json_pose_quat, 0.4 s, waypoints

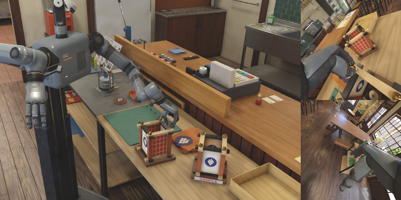R 417 -504 554, 0 0 -100, 64 -77 0, 96, tips 17 -13 122, 29 106 123, 6 107 125, -18 107 121. L 626 182 243, 0 1 -100, -92 -38 0, 11, tips 16 -32 124, 25 -59 125, 6 -59 125, -14 -43 56. Base. Camera 1274 -1203 1149, -44 78 -45, 87 50 2
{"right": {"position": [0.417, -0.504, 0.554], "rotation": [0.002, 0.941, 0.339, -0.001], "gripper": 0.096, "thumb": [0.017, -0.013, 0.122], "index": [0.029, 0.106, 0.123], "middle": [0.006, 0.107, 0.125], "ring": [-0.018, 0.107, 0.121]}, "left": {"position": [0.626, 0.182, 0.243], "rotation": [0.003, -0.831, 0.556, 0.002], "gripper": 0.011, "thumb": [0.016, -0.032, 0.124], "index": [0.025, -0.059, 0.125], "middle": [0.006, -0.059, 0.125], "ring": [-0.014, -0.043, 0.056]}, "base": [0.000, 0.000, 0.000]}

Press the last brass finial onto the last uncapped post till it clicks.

{"right": {"position": [0.417, -0.503, 0.554]}, "left": {"position": [0.625, 0.182, 0.234], "rotation": [0.002, -0.831, 0.556, -0.003], "gripper": 0.000, "thumb": [0.018, -0.041, 0.121], "index": [0.025, -0.054, 0.123], "middle": [0.006, -0.055, 0.123], "ring": [-0.013, -0.042, 0.056]}}
